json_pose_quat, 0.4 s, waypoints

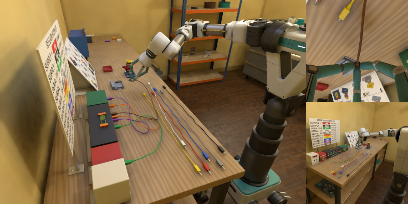R 616 -479 111, 40 -45 -80, 91 27 31, 4, tips 0 -11 199, 10 6 199, -3 2 197. Base. Camera 836 505 567, -28 -80 -53, -94 33 0
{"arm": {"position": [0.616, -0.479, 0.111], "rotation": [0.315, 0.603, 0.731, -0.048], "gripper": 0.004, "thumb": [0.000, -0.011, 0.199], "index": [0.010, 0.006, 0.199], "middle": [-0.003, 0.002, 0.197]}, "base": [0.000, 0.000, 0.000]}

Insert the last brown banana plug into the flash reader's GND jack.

{"arm": {"position": [0.672, -0.444, 0.101], "rotation": [0.352, 0.400, 0.845, 0.033], "gripper": 0.000, "thumb": [0.000, -0.002, 0.197], "index": [0.002, -0.004, 0.195], "middle": [0.001, 0.000, 0.196]}}
